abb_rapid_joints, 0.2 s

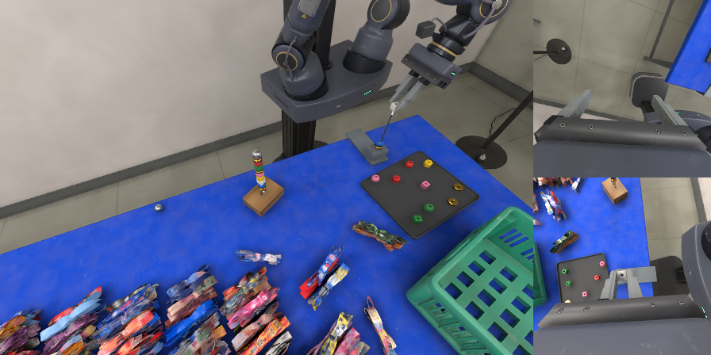R joints -34 35 -2 94 -35 88 -33, 409 -119 204, -9 -49 -86, -98 18 0, 17. L joints 11 7 -3 79 -19 90 -14, 406 400 323, 0 0 -100, 0 -100 0, 110. Torso joints 537. Base. Camera 698 -641 607, -54 25 -80, 51 86 -8
T_ROB_R: MoveAbsJ [-33.9,34.6,-1.9,93.9,-35.5,88.4,-33.2], vmax, fine, tool0;
T_ROB_R: g_MoveTo 16.6;
T_ROB_L: MoveAbsJ [10.6,7.2,-2.8,78.5,-19.1,89.5,-14.1], vmax, fine, tool0;
T_ROB_L: g_MoveTo 110.0;
Set_torso [536.5];
Set_base [0.0,0.0,0.0];

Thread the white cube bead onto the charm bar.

T_ROB_R: MoveAbsJ [-33.6,35.1,-2.0,94.8,-35.7,87.1,-32.7], vmax, fine, tool0;
T_ROB_R: g_MoveTo 11.8;
Set_base [-0.1,-0.1,0.0];
